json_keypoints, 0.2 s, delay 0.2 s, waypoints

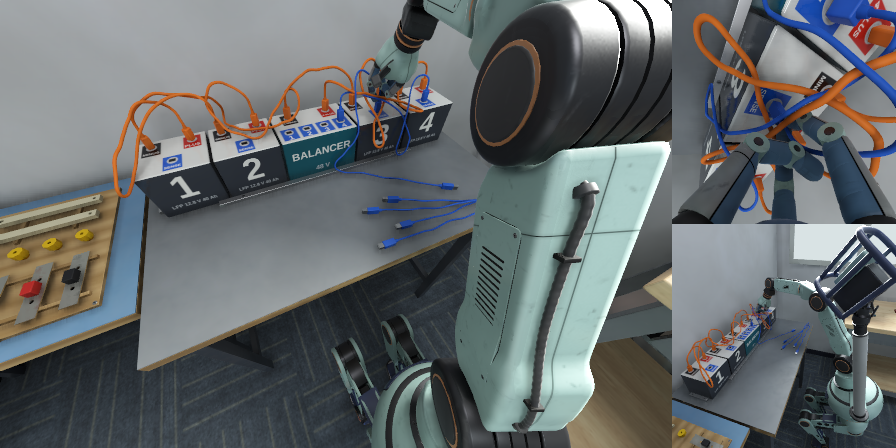R 609 -181 167, 44 -1 -90, 90 0 44, 16, tips 0 28 102, 8 5 148, -9 5 148. Base. Camera 86 180 447, 54 -24 -81, -41 -91 0
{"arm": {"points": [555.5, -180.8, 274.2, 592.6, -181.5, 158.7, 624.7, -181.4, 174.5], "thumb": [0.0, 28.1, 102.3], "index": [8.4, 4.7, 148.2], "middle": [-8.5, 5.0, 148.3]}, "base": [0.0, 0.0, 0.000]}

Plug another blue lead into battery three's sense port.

{"arm": {"points": [557.1, -181.6, 278.0, 599.1, -181.4, 165.1, 617.8, -181.4, 173.9], "thumb": [0.0, 28.6, 102.2], "index": [3.9, 6.0, 143.1], "middle": [-4.9, 5.2, 143.2]}, "base": [0.0, 0.1, 0.000]}
